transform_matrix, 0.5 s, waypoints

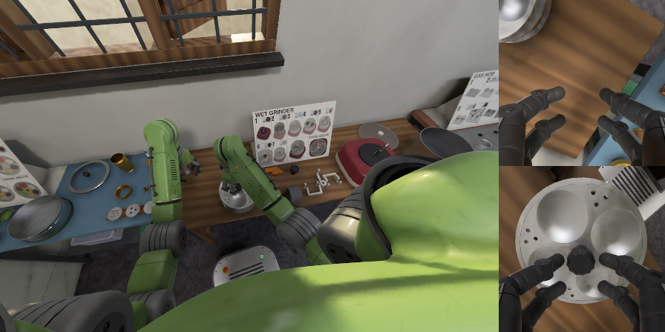R 416 -60 131, 0 0 -100, -73 69 0, 38, tips 19 -27 146, 18 27 147, -18 27 146, -18 -27 147. L 512 120 161, 0 0 -100, -32 95 0, 37, tips 18 26 146, 18 -27 147, -18 -27 147, -18 27 147. Base. Camera 98 -21 786, 50 -16 -85, -31 -95 0
right matrix: -0.686 -0.728 0.001 0.416 -0.728 0.686 -0.001 -0.060 0.000 -0.001 -1.000 0.131; gripper: 0.038; thumb: 0.019 -0.027 0.146; index: 0.018 0.027 0.147; middle: -0.018 0.027 0.146; ring: -0.018 -0.027 0.147
left matrix: -0.947 -0.321 -0.003 0.512 -0.321 0.947 -0.005 0.120 0.005 -0.004 -1.000 0.161; gripper: 0.037; thumb: 0.018 0.026 0.146; index: 0.018 -0.027 0.147; middle: -0.018 -0.027 0.147; ring: -0.018 0.027 0.147
base: 0.000 0.000 0.000

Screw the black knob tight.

right matrix: 0.365 -0.931 -0.001 0.397 -0.931 -0.365 0.001 -0.057 -0.001 0.000 -1.000 0.131; thumb: 0.019 -0.026 0.146; middle: -0.018 0.026 0.146
left matrix: -0.947 -0.321 -0.003 0.511 -0.321 0.947 -0.004 0.120 0.004 -0.002 -1.000 0.161; gripper: 0.038; thumb: 0.018 0.027 0.146
